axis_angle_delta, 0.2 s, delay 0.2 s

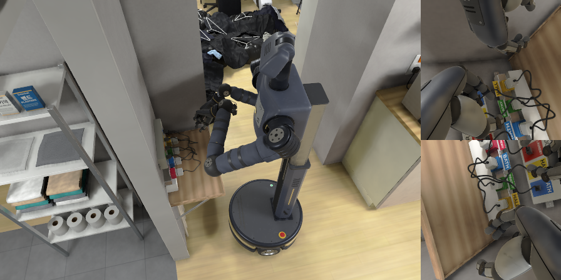R 365 -267 165, 25 -27 -93, 73 68 0, 42, tips 15 18 124, 24 76 126, 6 75 125, -10 40 66, -21 39 60. L 406 -131 248, 54 36 -76, -48 87 7, 15, tips 15 -26 125, 15 -69 126, 6 -43 74, -10 -40 66, -21 -39 59. Base. Camera 331 887 1385, 1 -63 -78, -100 5 -6

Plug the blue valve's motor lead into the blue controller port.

done
